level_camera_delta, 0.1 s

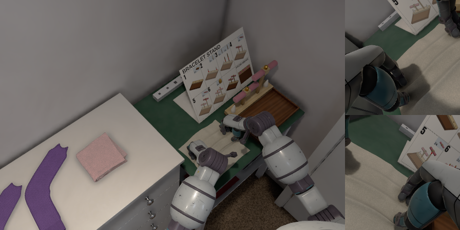R 268 1343 774, 1 100 0, -64 0 77, 30, tips 21 34 154, 29 84 155, 6 83 154. L 119 1344 645, 0 100 0, 47 0 -89, 16, tips 22 -47 153, 30 -83 154, 6 -83 154. Base. Camera 1364, 0 83 55, 100 0 0

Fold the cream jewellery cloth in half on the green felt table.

R500504502501500500497t500503500i500500500m500500500 L500498500499500500517t500520500i500499500m500499500 B500500500
